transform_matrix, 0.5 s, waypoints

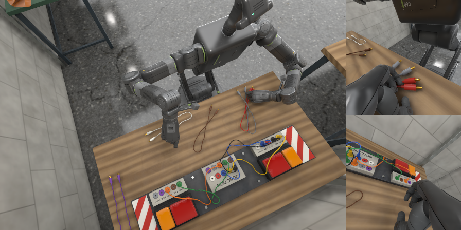R 422 -470 1042, 0 0 -100, 92 -38 0, 15, tips 17 26 107, 17 68 108, 6 43 74, -10 40 66, -22 39 59. L 335 125 817, -35 17 -92, 45 89 -1, 16, tips 17 -25 106, 17 -69 107, 6 -44 74, -10 -40 66, -22 -39 59. Base. Camera 552 -508 1781, -30 9 -95, 40 91 -4
right matrix: 0.384 0.923 -0.003 0.422 0.923 -0.384 0.001 -0.470 0.000 -0.003 -1.000 1.042; gripper: 0.015; thumb: 0.017 0.026 0.107; index: 0.017 0.068 0.108; middle: 0.006 0.043 0.074; ring: -0.010 0.040 0.066; little: -0.022 0.039 0.059
left matrix: -0.819 0.455 -0.351 0.335 0.423 0.891 0.167 0.125 0.388 -0.012 -0.921 0.817; gripper: 0.016; thumb: 0.017 -0.025 0.106; index: 0.017 -0.069 0.107; middle: 0.006 -0.044 0.074; ring: -0.010 -0.040 0.066; little: -0.022 -0.039 0.059
base: 0.000 0.000 0.000

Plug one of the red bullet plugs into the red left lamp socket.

right matrix: 0.384 0.923 -0.003 0.422 0.923 -0.384 0.000 -0.470 -0.001 -0.002 -1.000 1.042; thumb: 0.017 0.025 0.107; little: -0.021 0.039 0.059
left matrix: -0.658 0.701 -0.276 0.339 0.646 0.714 0.270 0.136 0.386 0.000 -0.922 0.814; gripper: 0.015; thumb: 0.018 -0.026 0.106; index: 0.017 -0.066 0.108; middle: 0.006 -0.044 0.075; little: -0.021 -0.039 0.059
